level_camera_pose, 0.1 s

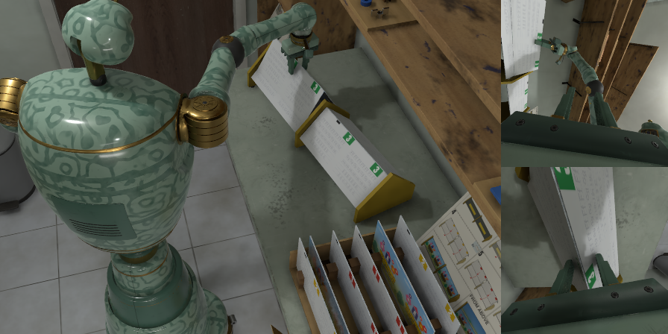R 134 1187 1499, -2 100 9, -89 2 -45, 41. L -258 1205 1347, 75 -64 17, -63 -77 -13, 36. Base. Camera 1357, -1 74 67, 100 2 0
R533797625498600509411502455041 L435801587575436517437423487036 B500500500

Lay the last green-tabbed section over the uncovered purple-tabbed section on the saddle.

R534798625498600509411502455039 L436801587
